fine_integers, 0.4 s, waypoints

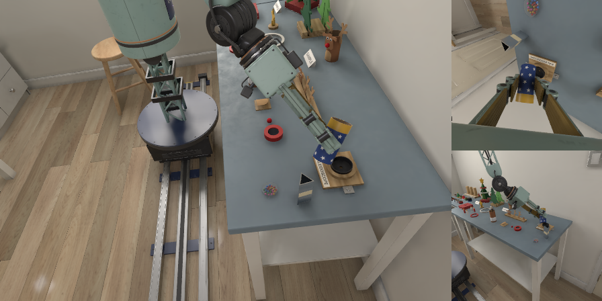R 576 -846 114, 55 -51 -66, 16 84 -51, 44. Base. Camera 390 -1290 628, -7 65 -75, 99 -4 -14
57559,-84621,11351,-85,24222,-7458,4370,0,0,0

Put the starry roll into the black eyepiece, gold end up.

60129,-85337,10751,5075,22284,-5597,4040,6,-39,0
